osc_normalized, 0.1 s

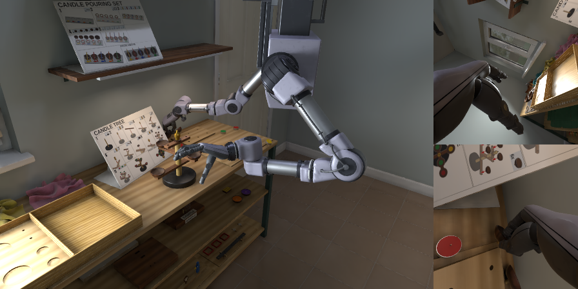R 626 -420 76, -1 -33 -94, 96 25 -10, 0, tips 15 39 124, 21 52 126, 5 51 126, -12 41 58, -27 39 53. L 314 365 309, 59 53 -61, -77 13 -62, 96, tips 15 12 123, 26 -105 124, 5 -106 125, -16 -106 122, -40 -102 103. Base. Camera 86 1252 851, 14 -89 -44, -99 -16 1

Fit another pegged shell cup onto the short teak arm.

[-0.043, 0.018, 0.081, 0.017, -0.027, 0.035, 1.00, 0.000, 0.000, 0.000, 0.000, 0.000, 0.000, 0.000, 0.000, 0.000, 0.000, 0.000, 0.000, 0.000, 0.000, 0.000, 0.000, 0.000, 0.000, 0.000, 0.000, 0.000, -1.00, 0.000, 0.000, 0.000, 0.000, 0.000, 0.000, 0.000, 0.000, 0.000, 0.000, 0.000, 0.000, 0.000, 0.000, 0.000, 0.000, 0.000, 0.000]
